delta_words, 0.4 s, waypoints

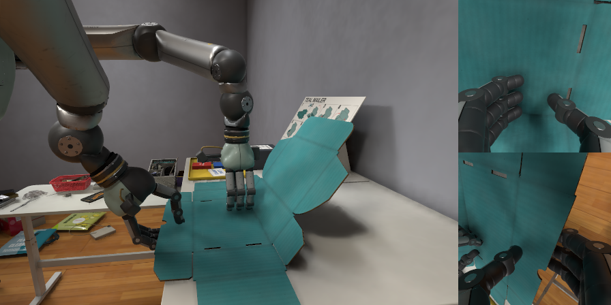R -126 255 462, 52 82 26, -72 58 -38, 30, tips 0 -25 145, 23 24 147, 0 23 147, -23 23 147. L 18 249 579, 0 100 0, -14 0 99, 30, tips 0 25 145, 23 -22 146, 0 -22 146, -23 -23 146. Base. Camera 269, 0 22 98, 100 1 0

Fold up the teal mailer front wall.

R right 8 up 38 away 2 tipaway 0 open 1t500499501i500500500m500500500r500500500 L down 9 away 1 tipaway 0 open 1t500499500i500498500m500499501r500499500 B500500500
